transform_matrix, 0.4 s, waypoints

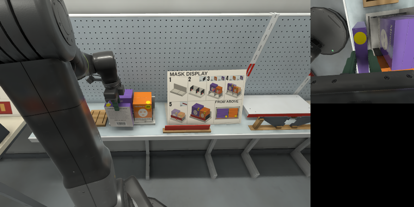R 410 -202 178, 1 -2 -100, 80 -60 2, 24. Base. Head -36 42. Camera -101 -50 653, 60 -43 -67, -59 -81 0
matrix: 0.600 0.800 0.006 0.410 0.800 -0.599 -0.019 -0.202 -0.012 0.016 -1.000 0.178; gripper: 0.024
base: 0.000 0.000 0.000
head: -0.629 0.739

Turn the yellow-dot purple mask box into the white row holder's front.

matrix: 0.872 0.490 0.023 0.396 0.490 -0.868 -0.082 -0.190 -0.020 0.082 -0.996 0.238; gripper: 0.000
